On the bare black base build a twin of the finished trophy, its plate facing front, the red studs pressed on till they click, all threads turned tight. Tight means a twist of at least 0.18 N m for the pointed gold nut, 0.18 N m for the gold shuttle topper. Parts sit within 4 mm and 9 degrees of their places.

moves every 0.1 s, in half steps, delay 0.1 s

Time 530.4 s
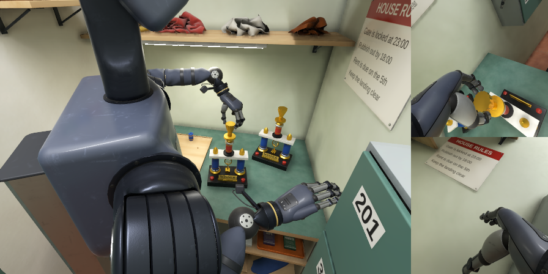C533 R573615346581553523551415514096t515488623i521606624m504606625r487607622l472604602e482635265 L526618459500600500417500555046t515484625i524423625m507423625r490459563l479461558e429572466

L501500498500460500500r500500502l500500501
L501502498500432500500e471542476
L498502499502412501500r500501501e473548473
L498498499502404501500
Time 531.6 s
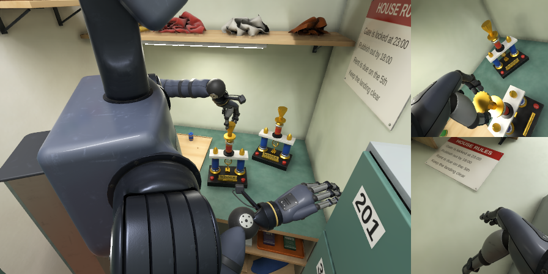C533 R573615346581553523552416514096t515488623i521606624m504606625r487607622l472604602e482635265 L526618459500600500451500413046t515484625i524423625m507423625r490460566l478461560e439583465

hold
hold
L500500500500500500500
hold
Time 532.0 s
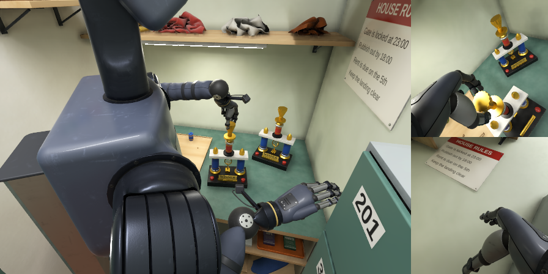C533 R573615346581553523551415514096t515488623i521606624m504606625r487607622l472604602e482635265 L526618459500600500455500411046t515484625i524423625m507423625r490460566l478461560e440584465

L501500498500502500500t500495500i500505500m500504500
L501500498500508500500
L500500500500518500500t500499500i500501500m500501500
L499500502500536500500t500490498i500504499m500504499r500500499l501500499
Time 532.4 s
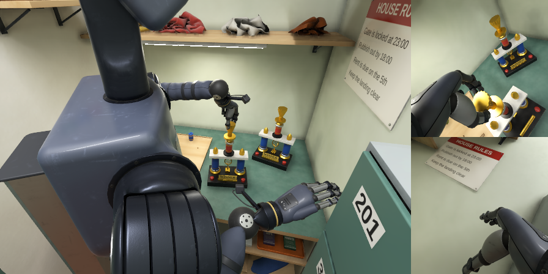C533 R574615346581553523552416514096t515488623i521606624m504606625r487607622l472604602e482635265 L526619459500600500451500413040t515481625i524426625m506425625r490460566l478461560e438582466

L501500498500554500500t501479495i499509498m499509497r500500497l501500497e451472496
L501498498500562500500t501473493i499512498m499511497e450528475
L499498502500574500500t501477494i499510498m500510497r500500497l501500497e447546466
L499498502500588500500t501480495r500500497
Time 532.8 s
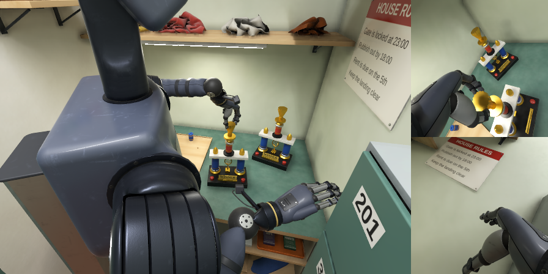C533 R573615346581553523551415514096t515488623i521606624m504606625r487607622l472604602e482635265 L526619458499600500421499439036t516479624i524428625m506427625r490460563l479461557e427583462

L499498502500596500500t500482496i499508499m500509498l501500498
L502500501498598499500t499485497i499507499m500507499r500500497l500500498
L502498501499600497500t499487497i499506499m500506499l500500498
L502500501501600498500t499488498i499505499m500505499r500499497l500499498
